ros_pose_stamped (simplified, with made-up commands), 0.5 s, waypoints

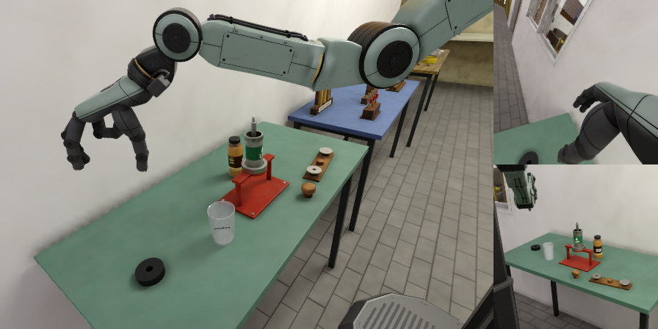R 589 653 1152, 10 12 -99, 67 73 16, 90, tips 20 2 149, 31 111 150, 8 111 150, -13 48 80. Camera 94 780 1401, 61 -60 -52, -71 -70 -3
pose: {position: {x: 0.5895, y: 0.6527, z: 1.1522}, orientation: {x: 0.362, y: 0.929, z: 0.075, w: 0.024}}
gripper: {position: 0.0904}
thumb: {thumb_x: 0.0195, thumb_y: 0.0016, thumb_z: 0.1491}
index: {index_x: 0.0311, index_y: 0.1112, index_z: 0.1502}
middle: {middle_x: 0.0082, middle_y: 0.1110, middle_z: 0.1499}
ring: {ring_x: -0.0134, ring_y: 0.0485, ring_z: 0.0798}

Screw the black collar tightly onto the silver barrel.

pose: {position: {x: 0.5895, y: 0.6526, z: 1.0296}, orientation: {x: 0.363, y: 0.929, z: 0.075, w: 0.024}}
gripper: {position: 0.0905}
thumb: {thumb_x: 0.0196, thumb_y: 0.0013, thumb_z: 0.1491}
index: {index_x: 0.0312, index_y: 0.1114, index_z: 0.1501}
middle: {middle_x: 0.0081, middle_y: 0.1107, middle_z: 0.1499}
ring: {ring_x: -0.0134, ring_y: 0.0485, ring_z: 0.0799}
